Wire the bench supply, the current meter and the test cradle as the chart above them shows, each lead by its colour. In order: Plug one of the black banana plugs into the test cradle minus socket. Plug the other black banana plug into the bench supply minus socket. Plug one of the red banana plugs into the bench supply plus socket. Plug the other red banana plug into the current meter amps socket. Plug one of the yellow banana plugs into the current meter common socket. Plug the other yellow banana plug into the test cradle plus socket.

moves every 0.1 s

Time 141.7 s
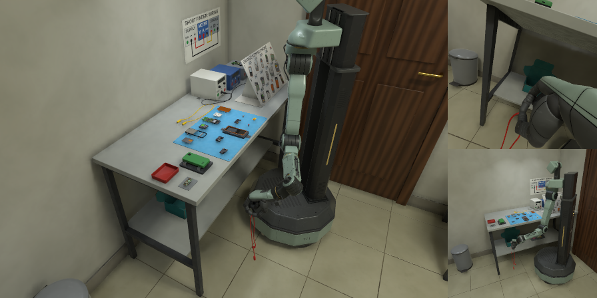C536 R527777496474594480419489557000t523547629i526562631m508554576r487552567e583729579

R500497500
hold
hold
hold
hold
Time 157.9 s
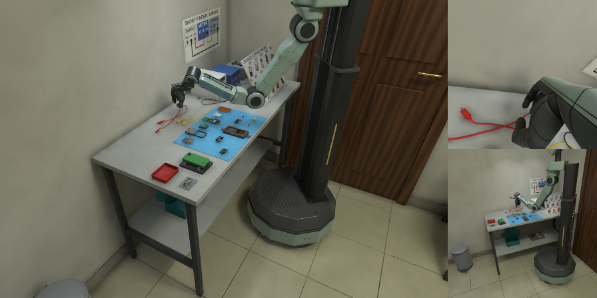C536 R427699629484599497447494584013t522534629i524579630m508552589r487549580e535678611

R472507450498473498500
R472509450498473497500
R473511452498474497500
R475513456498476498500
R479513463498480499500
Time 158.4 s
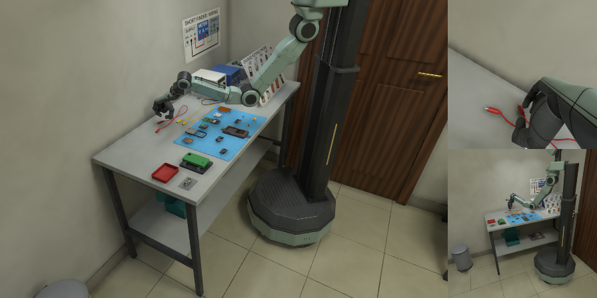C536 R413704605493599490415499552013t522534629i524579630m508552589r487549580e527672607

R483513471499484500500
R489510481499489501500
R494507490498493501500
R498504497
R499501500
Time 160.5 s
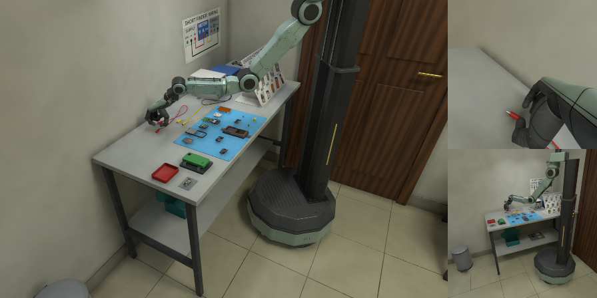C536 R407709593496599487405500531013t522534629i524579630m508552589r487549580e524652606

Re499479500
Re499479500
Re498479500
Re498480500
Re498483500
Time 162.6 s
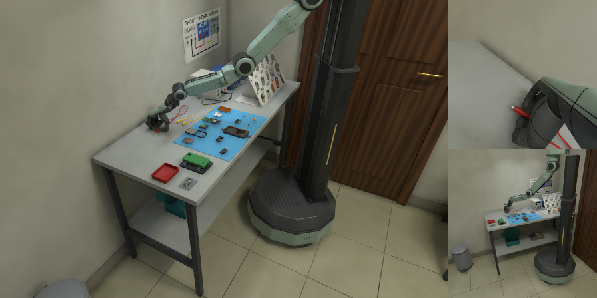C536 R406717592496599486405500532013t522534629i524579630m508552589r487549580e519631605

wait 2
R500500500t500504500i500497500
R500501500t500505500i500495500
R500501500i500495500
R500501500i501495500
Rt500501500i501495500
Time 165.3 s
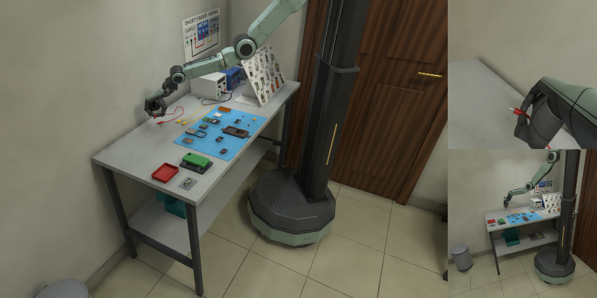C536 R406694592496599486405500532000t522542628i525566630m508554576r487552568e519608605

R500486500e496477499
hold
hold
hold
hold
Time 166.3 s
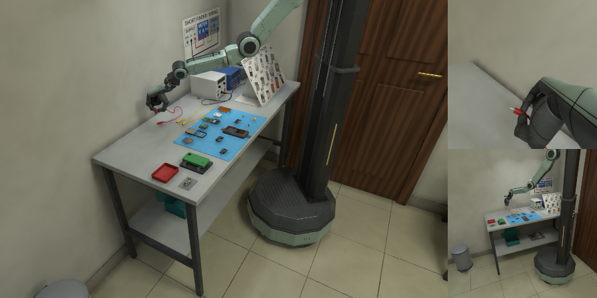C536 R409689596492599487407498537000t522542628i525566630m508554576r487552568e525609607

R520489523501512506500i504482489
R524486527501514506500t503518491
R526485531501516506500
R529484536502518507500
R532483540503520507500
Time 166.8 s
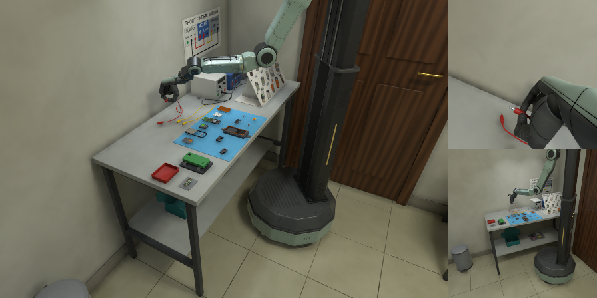C536 R422681613477597493423486562000t522543628i525566631m508554576r487552568e547622610

R534484543502522506500
R533486545501522504500
R532489546500522502500
R532491547498522500500
R532492547497522500500
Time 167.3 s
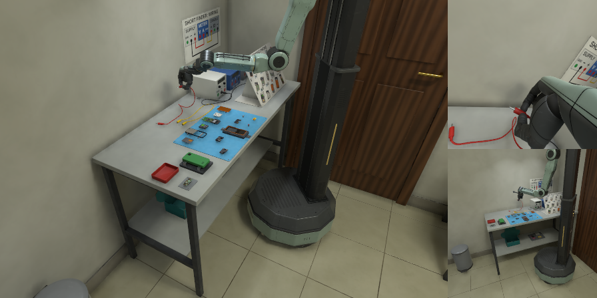C536 R440673638470595504455482587000t522543628i525566631m508554576r487552568e561627613

R532492548497522500500
R532492548498522500500
R533492547498522500500
R534492546497522501500
R535492545497522501500
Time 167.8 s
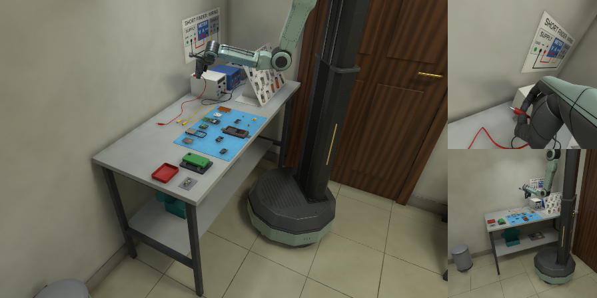C536 R458668664470595510495488599000t522543628i525566631m508554576r487552568e566629617

R537492543498522500500
R539493540498522499500
R540498536496522498500
R542504531493521496500
R543511524491520494500
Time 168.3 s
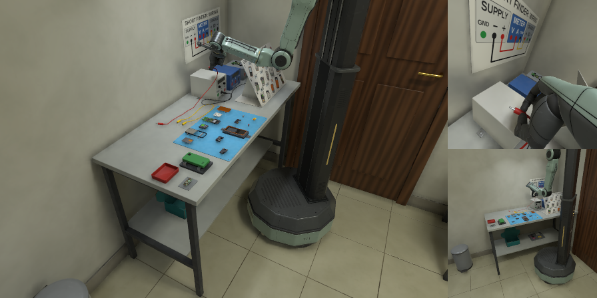C536 R481667685477596512534496594000t522543628i525566631m508554576r487552568e568629621

R544519519489519493500
R543527515487516493500
R540533511486513494500
R533538509488510496500
R525540508492507499500
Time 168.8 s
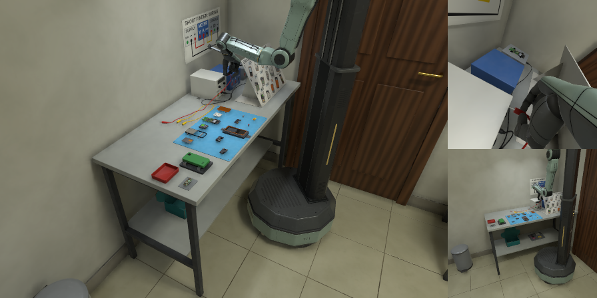C536 R503683692487599494559513580000t522543628i525566631m508554576r487552568e570629625

R515539506496503502500
R507536503499500504500
R502529501501499504500
R500522499502498504500
R499514499502498504500
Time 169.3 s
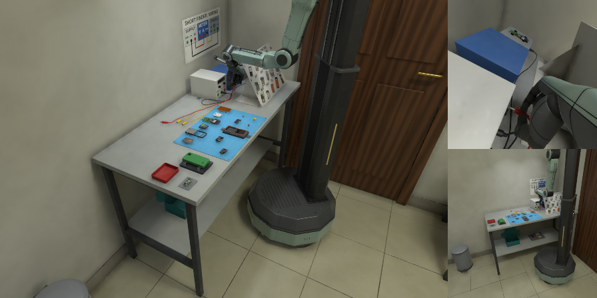C536 R507701693481598491559519579000t522543628i525566631m508554576r487552568e574630624

R499507499502499502500
R500502500
hold
R500500500500500501500
hold
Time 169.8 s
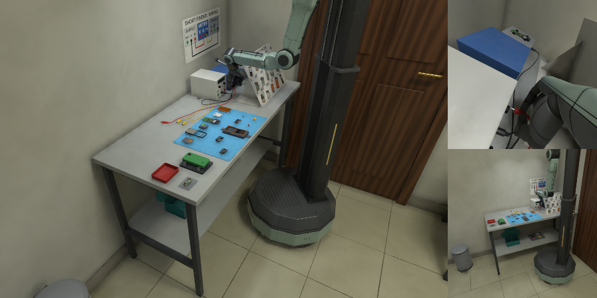C536 R507703693479598492558519579000t522543628i525566631m508554576r487552568e575630623

hold
R499503500500499499500
R498508501
R496512502500498500500
R495513502500497500500
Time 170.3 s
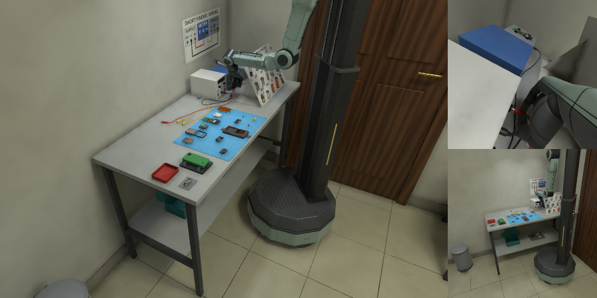C536 R506706694480598492556518581000t522543628i525566631m508554576r487552568e574630624

R496509502
R497504502500499500500t504517491i504482487
R497501502
R496500502
R496500502
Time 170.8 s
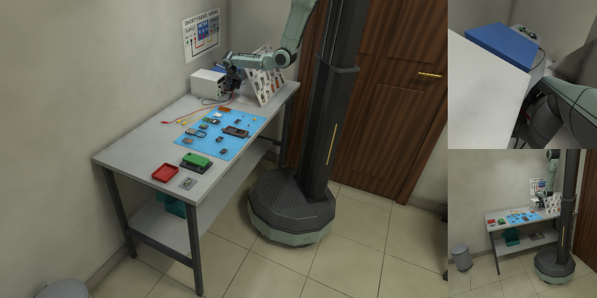C536 R504709695480598491555518582000t523543628i525566631m508554576r487552568e572629625

R496500502
hold
hold
hold
R497499502t504521489i505478484
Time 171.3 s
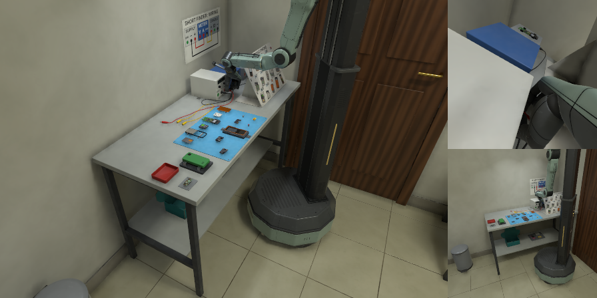C536 R503709695480598491555518582000t522543628i525566631m508554576r487552568e571629626

R495499503t504522488
R494499503i505477483
R494499503
R494499503500500500500t505522488
R493499504
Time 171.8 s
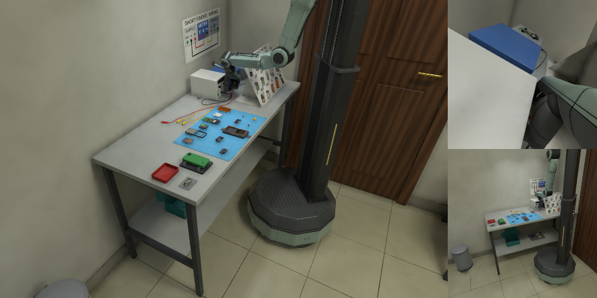C536 R502709696481598491555518582000t522543628i525566631m508554576r487552568e569628627

R491499504
R491499504
hold
R494498503
hold
hold
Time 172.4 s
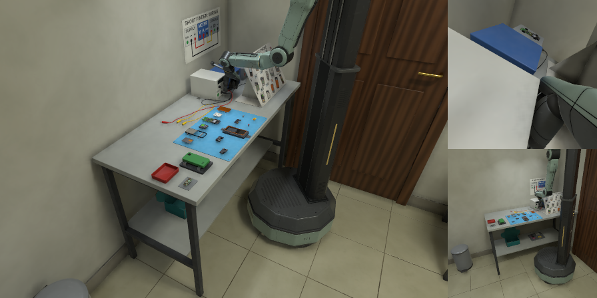C536 R501709696481598491555518581000t522543628i525566631m508554576r487552568e568628628

R496498502
R498498501
R500498500
R501498499
R501499499
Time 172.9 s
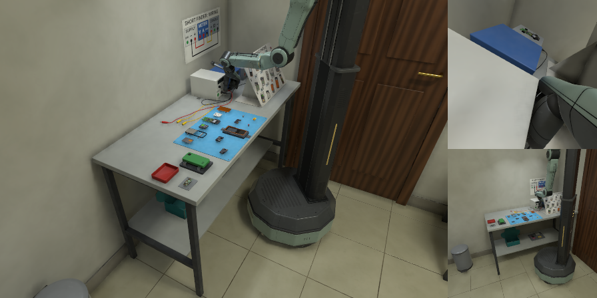C536 R501709696480598491555518582000t522543628i525566631m508554576r487552568e569628627

hold
hold
R500499500t502512495i502487492
R499499500t499500500i500499500
Rt499499500i498500500
Ri495501499
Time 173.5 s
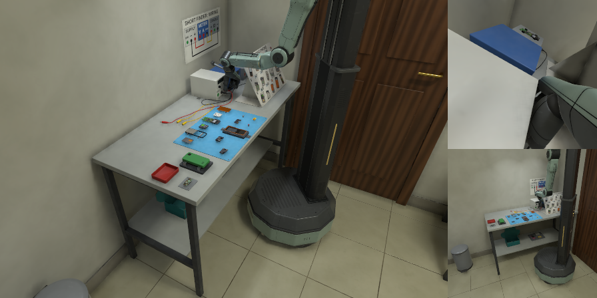C536 R501709696481598491555518581000t522541629i526567632m508554576r487552568e569628627

R500500500t500500499
Rt501499499i500501499
R501498500t501495499i499504499m500500501r500500501
R502496500t501491500i498511499m500499506r500498505
R503492500t500492501i498511500m500498509r500499506
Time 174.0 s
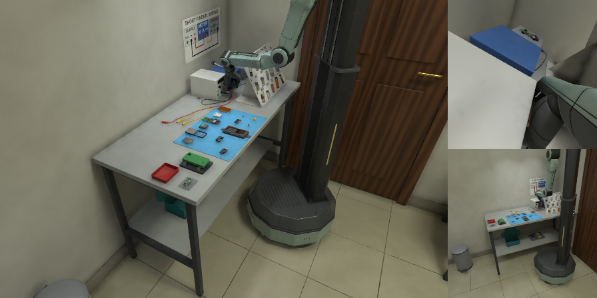C536 R502707696481598491555518582011t523534628i524575630m508553580r487551571e569628627

R503487499t500497501i499506500m500498509r500499506
R504480495501501499500m500500507r500499506
R504473490503502498500t500502500r500498505
R499465484506500499500r500498504
R493460480508497499500m500500501
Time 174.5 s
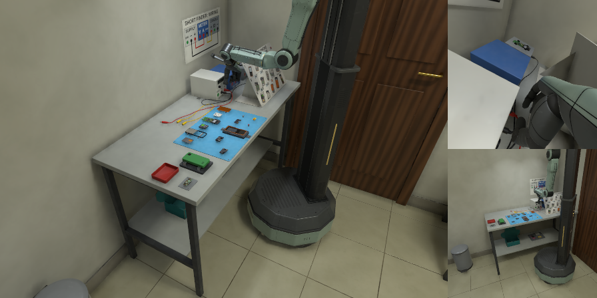C536 R502693691482598498555512582013t523534629i523579630m508552589r487548579e574630623

R485456478508492501500
R478454478509487503500
R472454480509483505500
R468454481509480507500
R466454482508478509500
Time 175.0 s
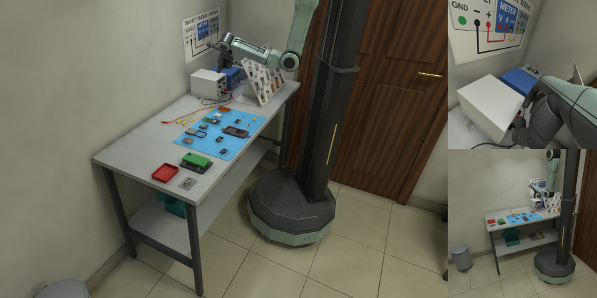C536 R488667681472596508528500596012t523534629i523579630m508552589r487548579e578630618

R466454482507477509500
R466454482507477510500
R466454483506478511500
R467456482504479510500
R467460481503481508500
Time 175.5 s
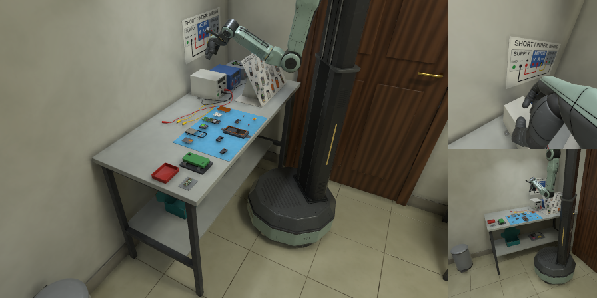C536 R469642670454589503488491599012t523534629i523579630m508552589r487548579e579631617

R467467478503487505500
R468474475502493501500
R469483471500499497500
R469490468499505493500
R469493467499508491500
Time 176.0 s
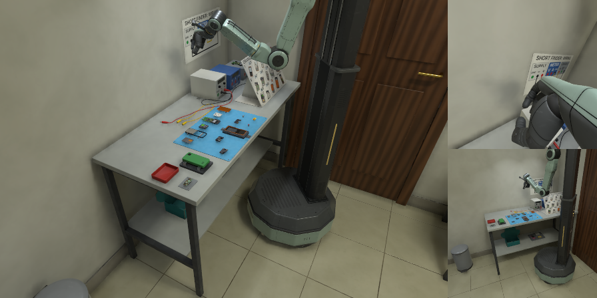C536 R452631655458591503484490598012t523534629i523579630m508552589r487548579e562627617

R470493466499508490500
R471494466499508489500
R471494467498508489500
R470494467498509489500
R471494468498508490500
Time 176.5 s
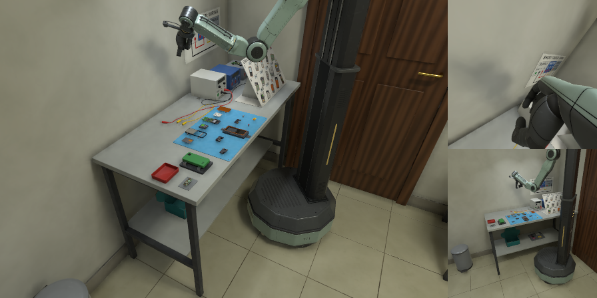C536 R436628636478597506499494600012t523534629i523579630m508552589r487548579e533615610

R473495470497507491500
R475496473497507491500
R477495475497506492500
R480496478497505494500
R482497479497505494500
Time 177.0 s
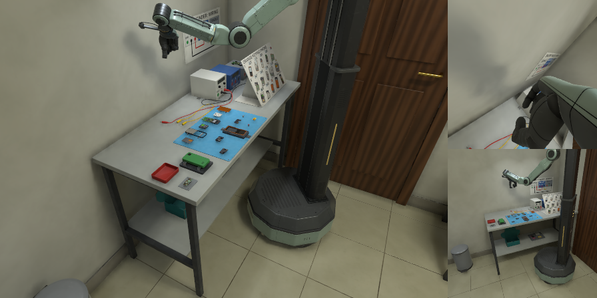C536 R424626622494600503511498599012t523534629i523579630m508552589r487548579e512595602

R483497481498504494500
R484497483498504495500
R485498485498504496500
R488497487498503497500
R492498490498502497500
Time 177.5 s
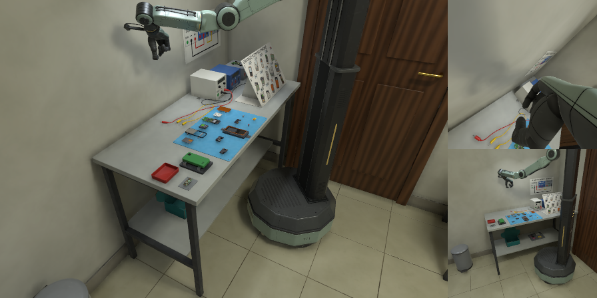C536 R416625613503600500519499598012t523534629i523579630m508552589r487548579e498575598

R495499494
hold
hold
hold
hold
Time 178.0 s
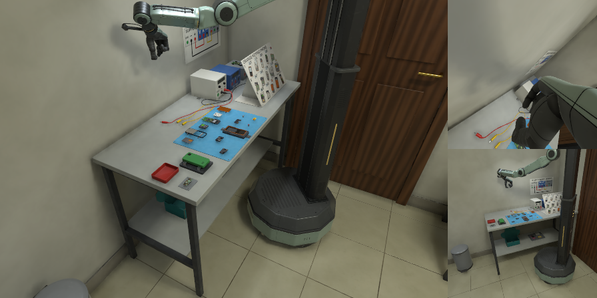C536 R415625612504600500519500598012t523534629i523579630m508552589r487548579e496570597

R500502500
R500506500e500505500
R500510500e500510500
R500513500e500514500
R500515500e500517500
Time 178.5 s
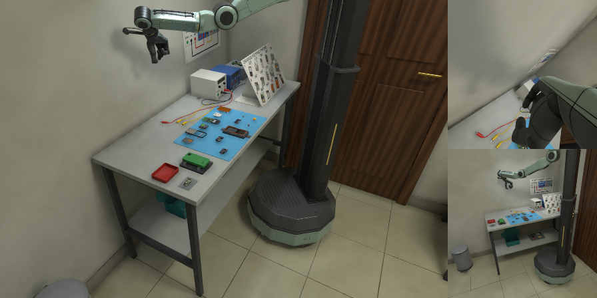C536 R415630612503600499519500598012t523534629i523579630m508552589r487548579e496574597

R500519500e500519500
R500523500e500519500
R500524500e500519500
R500521500e500519500
R500518500e500519500
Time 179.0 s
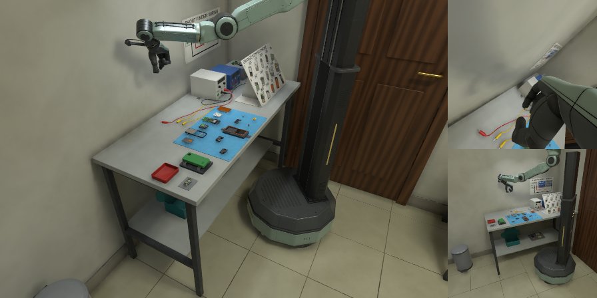C536 R415642612504600499519500598012t523534629i523579630m508552589r487548579e496584597

R500517500e500519500
R500519500e500519500
R500518500e500519500
R500519500e500519500
R500519500e500519500
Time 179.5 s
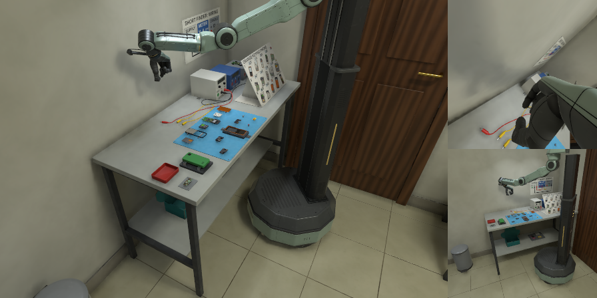C536 R415653612504600499519500598012t523534629i523579630m508552589r487548579e496595597

R500518500e500519500
R500517500e500519500
R500518500e500519500
R500520500e500519500
R500520500e500519500
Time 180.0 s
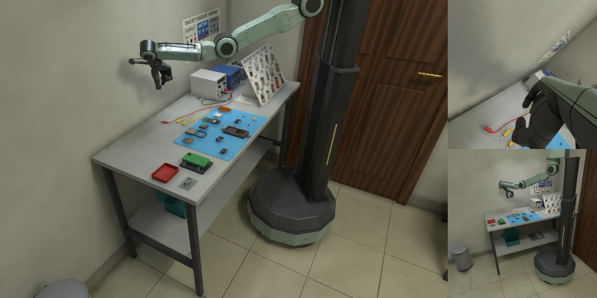C536 R415663612504600499519500598012t523534629i523579630m508552589r487548579e496606597

R500519500e500519500
R500518500e500519500
R500519500e500519500
R500519500e500519500
R500518500e500519500
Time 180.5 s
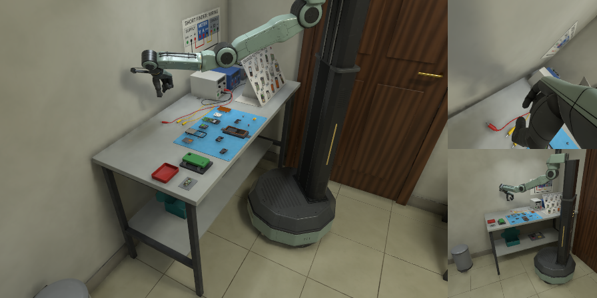C536 R415674612504600499519500598012t523534629i523579630m508552589r487548579e496616597

R500518500e500519500
R500518500e500519500
R501519500e500519500
R500518500e500518500
R500518500e499518500
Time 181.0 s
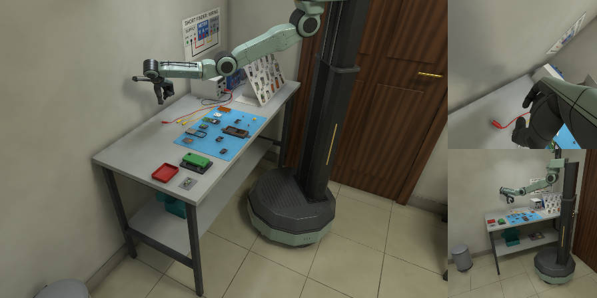C536 R415683612504600499519500598012t523534629i523579630m508552589r487548579e496627597

R500517500e500519500
R500518500e500519500
R500519500e500519500
R500520500e500519500
R500520500e500519500
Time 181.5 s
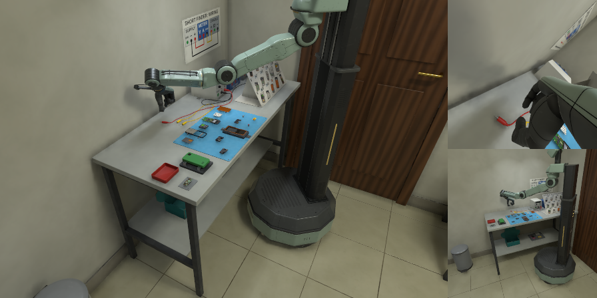C536 R415695612504600499519500598012t523534629i523579630m508552589r487548579e496637597

R500519500e500519500
R500518500e500519500
R500518500e500519500
R500518500e500519500
R500517500e500519500
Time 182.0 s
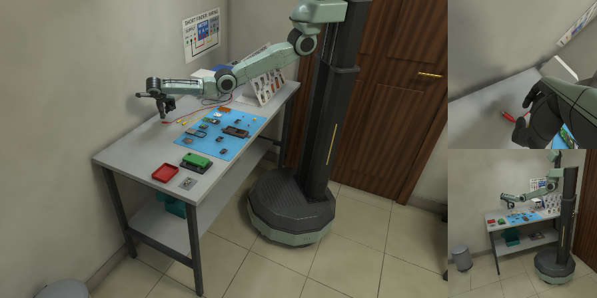C536 R415704612504600499519500598012t523534629i523579630m508552589r487548579e496648597

R500513500e500519500
R501509500e500514500
R501506500e500507500
Re499502500
hold
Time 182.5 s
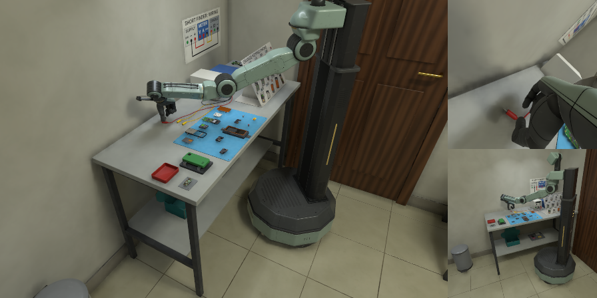C536 R415709612504600499519500598012t523534629i523579630m508552589r487548579e496654597

hold
hold
R500503500
R499506500
R498511500
R497514500
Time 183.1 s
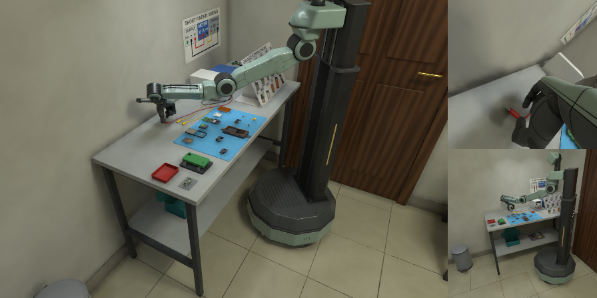C536 R415713612504600499519500598012t523534629i523579630m508552589r487548579e496653597

R498514501499501500500
R499511501
R499508500
R500506499
hold
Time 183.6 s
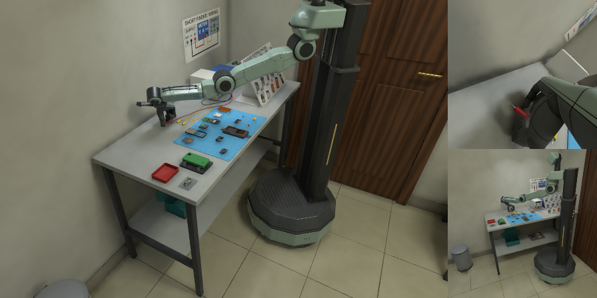C536 R414717612504600499520501598012t523534629i523579630m508552589r487548579e494650597

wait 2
Rt500501500i500499500
R500501500t500504500i501495500
hold
R500501500i501496501
Rt499502500i500496501
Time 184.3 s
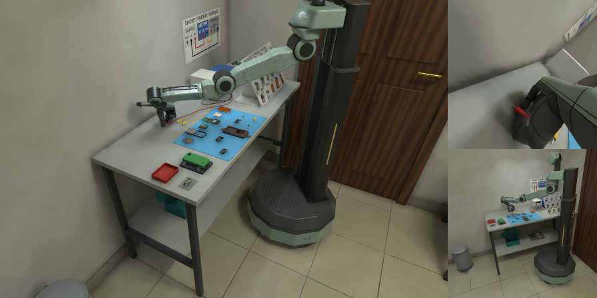C536 R414718612503600499520501598007t523538629i524574630m508552589r487548579e494650597

Rt500502500i500496501
Rt500502500i500495500
Rt500503500i500495500
Rt500504500i501495500
Rt500501499i500499500
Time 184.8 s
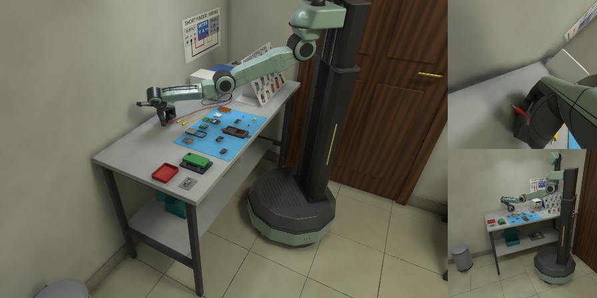C536 R414717612503600499520501598000t522541629i524568631m508552589r487548579e494650597

R500502500t501505497i501496497m500500498r500500498
Rt501509495i501492495m500500496r500500496
Rt501510495i502491495
Rt501510495i502490496m500500496r500500496
Rm500500496r500500497
